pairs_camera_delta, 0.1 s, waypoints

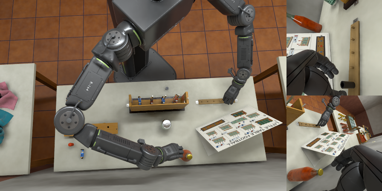R 119 252 925, 16 49 86, 88 -46 10, 50, tips 13 8 104, 18 71 105, 4 71 105, -11 71 102, -23 73 91. L 506 15 1268, 26 42 87, 67 -73 15, 33, tips 12 -16 105, 17 -62 105, 4 -62 105, -11 -63 102, -23 -63 91. Base. Camera 1946, 0 -21 -98

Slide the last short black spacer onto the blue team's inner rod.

R: position x=+0 y=+0 z=+0 rotation rx=+0.0 ry=+0.3 rz=+0.3 grip=+1 thumb thumb_x=+0 thumb_y=+0 thumb_z=+0 index index_x=-1 index_y=+0 index_z=+0 middle middle_x=+0 middle_y=+0 middle_z=+0 little little_x=+0 little_y=-1 little_z=+0 | L: position x=+5 y=+8 z=+17 rotation rx=+0.1 ry=+0.0 rz=+0.5 grip=-6 thumb thumb_x=+0 thumb_y=-4 thumb_z=+0 index index_x=+0 index_y=+3 index_z=+0 middle middle_x=+0 middle_y=+4 middle_z=+0 ring ring_x=+0 ring_y=+4 ring_z=+0 little little_x=+0 little_y=+4 little_z=+0 | base forward=+0 left=+0 turn_left=+0.0
